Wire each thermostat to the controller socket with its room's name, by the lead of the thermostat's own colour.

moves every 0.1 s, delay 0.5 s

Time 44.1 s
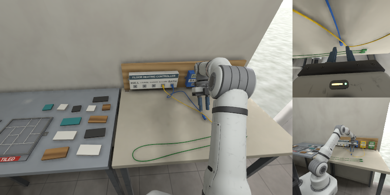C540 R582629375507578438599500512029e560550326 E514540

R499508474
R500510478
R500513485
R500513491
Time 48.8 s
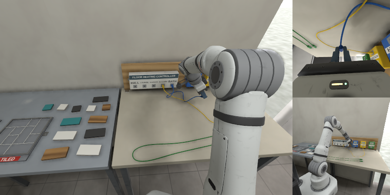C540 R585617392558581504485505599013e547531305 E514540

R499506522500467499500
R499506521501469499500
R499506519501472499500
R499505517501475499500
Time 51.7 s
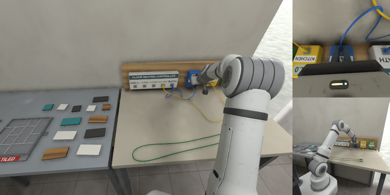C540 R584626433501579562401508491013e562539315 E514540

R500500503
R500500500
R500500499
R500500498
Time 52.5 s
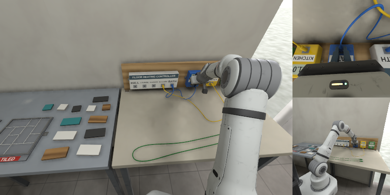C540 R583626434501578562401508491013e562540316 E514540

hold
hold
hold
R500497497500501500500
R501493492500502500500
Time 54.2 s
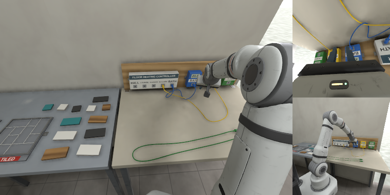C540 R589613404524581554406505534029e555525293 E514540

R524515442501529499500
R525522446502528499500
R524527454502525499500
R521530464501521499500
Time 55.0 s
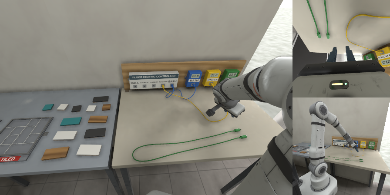C540 R606618355555580524459501591029e550518268 E514540

hold
R500500500
hold
R502501500
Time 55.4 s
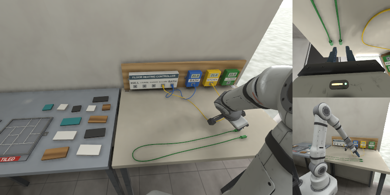C540 R612628346559579514476500597029e553518273 E514540

R504504501500501500500
R507509503
R511515504
R512516503
R510515502
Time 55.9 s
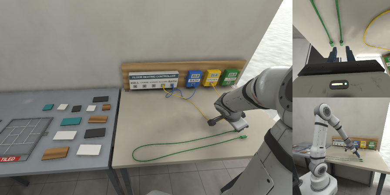C540 R612629346559579514477501597029e553519274 E514540

R507511502
R505507501
R503503500
R501501500
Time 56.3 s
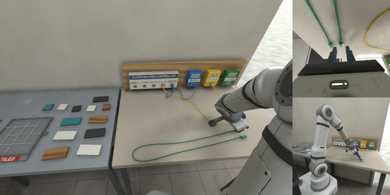C540 R615632347559579513478501597029e556520278 E514540

hold
hold
R500500500500500500471
hold
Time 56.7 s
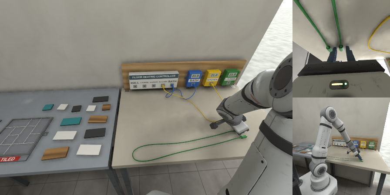C540 R619637348559579513478501597029e559522282 E514540

hold
hold
hold
hold
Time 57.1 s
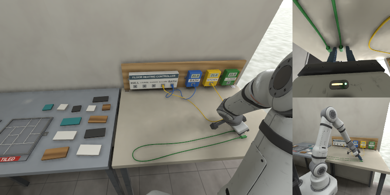C540 R619638348559579513478501597029e559522283 E514540

hold
hold
R497493501500499500500
R493486502500497500500
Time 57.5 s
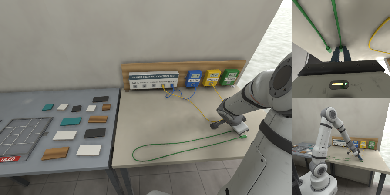C540 R619638348559579513478501597013e559522283 E514540

R483476506500494500500
R474470510500491501500
R461468515500487501500
R452470519500484501500
R445476522500482502500
R442482524499481502500
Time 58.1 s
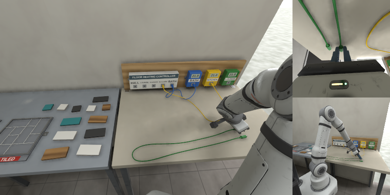C540 R617634349559579515475501597013e558521281 E514540

R440488525499481502500
R439492526499481502500
R439494527499481502500
R439496528500481502500
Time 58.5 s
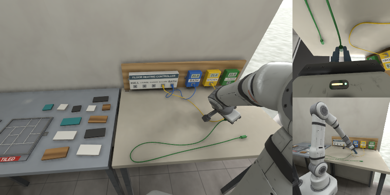C540 R600621355554580526456500590013e550518270 E514540

R439499529500480501500
R440500530500480501500
R440502531500481501500
R441503532501481501500
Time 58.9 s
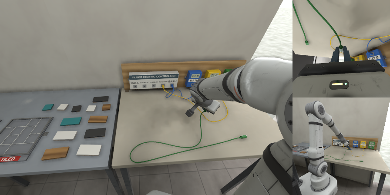C540 R575616366544581538434500575013e546517265 E514540

R441505534502481500500
R442506535502481500500
R444509537502481500500
R446510539502480500500
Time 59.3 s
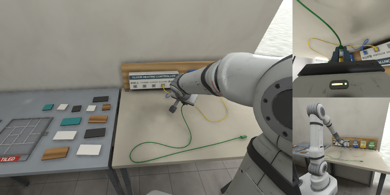C540 R550615378531582548416500554013e543518270 E514540

R449512542502481500500
R454514545502482501500
R462515544501485501500
R472514540501488500500
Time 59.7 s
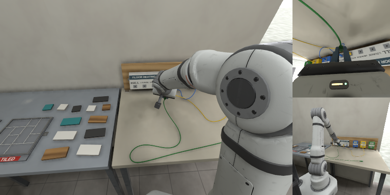C540 R526617391517581556404499530013e538520280 E514540

R482511530501492500500
R491508520501495501500
R497504510
hold
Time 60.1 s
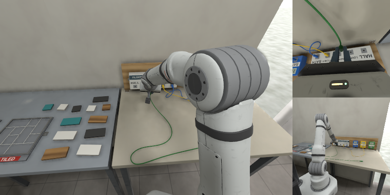C540 R505622409501580560400499504013e531527295 E514540

hold
hold
R500500504
R500499509500499499500
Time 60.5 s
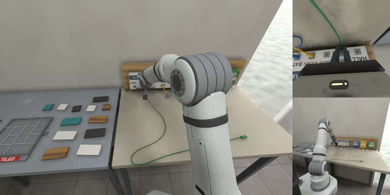C540 R498626420494579561400498493013e527534306 E514540

R500499510
R500499507
R499499506
R499500506
R499500507
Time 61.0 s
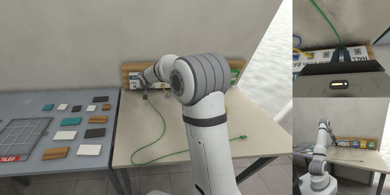C540 R498626421494579561400498493013e527535308 E514540

R500500507
R500499509
R499500510
R499500510
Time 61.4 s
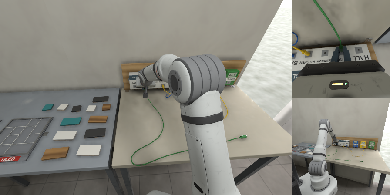C540 R498626424494579561400499492013e527536310 E514540

R499500509
hold
hold
R500500503
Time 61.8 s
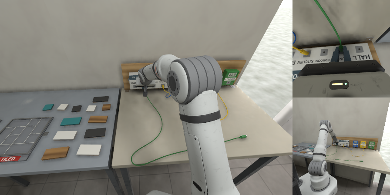C540 R498626427495580560400499492013e526538312 E514540

R500500501
R500500499
hold
hold
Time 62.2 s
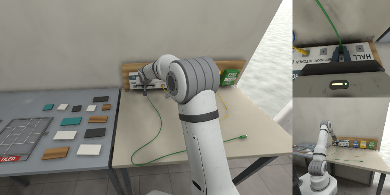C540 R498626428495580560400499492013e526539313 E514540

hold
hold
R500500499500500500516
hold
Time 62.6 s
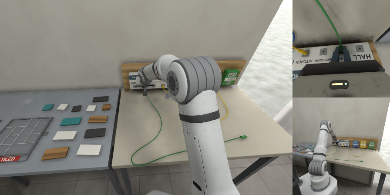C540 R498626427494579561400499492013e526538312 E514540

hold
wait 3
R501497497
R504493491500502500500
R510487482500505500500
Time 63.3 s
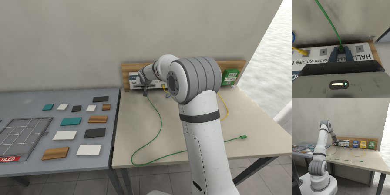C540 R498626427494579561400499492028e526538312 E514540

R517482471500508500500
R526479462499511500500
R535479456499515500500
R543481454499518500500
R548485454498519500500
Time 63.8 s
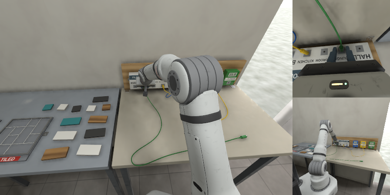C540 R499625425495579561400499493029e527537310 E514540

R551489455498519500500
R552492456498519500500
R553494457498519500500
R555496457499519500500
